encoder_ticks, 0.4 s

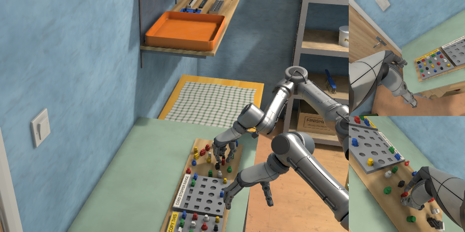R joints 66 87 -71 136 55 -59 68, 572 -297 35, 0 0 -100, 99 15 0, 8, tips 16 33 134, 17 67 135, 7 47 80, -11 44 71. L joints 105 82 -67 106 -89 85 -131, 550 245 278, 0 0 -100, -100 0 0, 104, tips 9 10 133, 25 -112 135, 6 -113 135, -11 -113 131. Torso joints 503. Base. Camera 751 1284 1164, 2 -86 -50, -100 -2 1
2800,3041,1242,3590,2671,1374,2824,8,16,33,134,17,67,135,7,47,80,-11,44,71,3238,2983,1283,3256,1040,3017,562,104,9,10,133,25,-112,135,6,-113,135,-11,-113,131,503,0,0,2048

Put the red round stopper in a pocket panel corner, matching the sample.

2802,3043,1243,3590,2674,1373,2822,0,17,39,134,18,59,136,7,47,79,-11,44,71,3238,2983,1283,3256,1040,3017,562,104,9,10,133,25,-112,135,6,-113,135,-11,-113,131,503,0,0,2048
